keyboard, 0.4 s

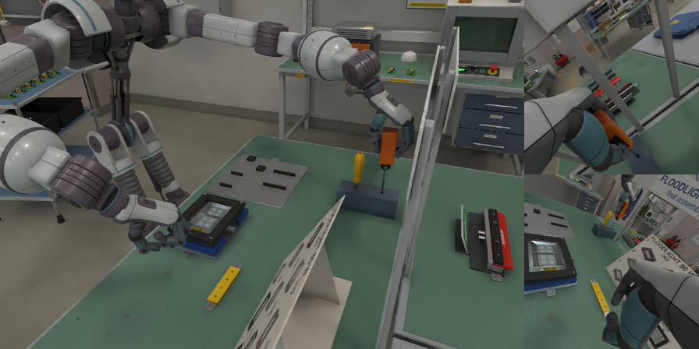R -244 584 650, 1 100 0, 96 -1 28, 5, tips 24 40 134, 26 76 135, 9 54 92. L 363 520 999, 0 100 1, -87 -1 50, 34, tips 33 -29 153, 33 -86 155, 9 -81 153. Base. Camera 1550, -2 51 86, 100 3 0

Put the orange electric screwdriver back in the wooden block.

L> d1 f8 x15
